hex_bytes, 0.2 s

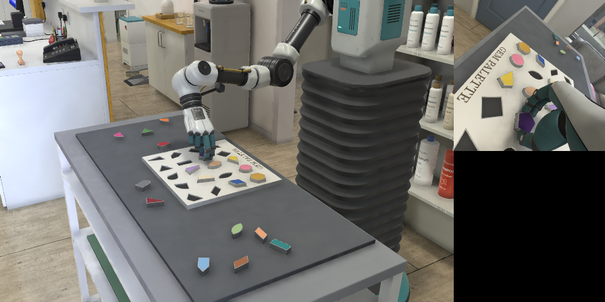R -66 587 1295, 0 100 0, 40 0 -92, 28, tips 15 25 124, 24 68 126, 6 68 125, -10 43 56, -22 42 51. Base. Camera 1426, 0 41 91, 100 0 0

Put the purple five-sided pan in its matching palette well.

7F47FD7D7800800800AA57FC7AB8027FB842803800837803800800800800800800800800800
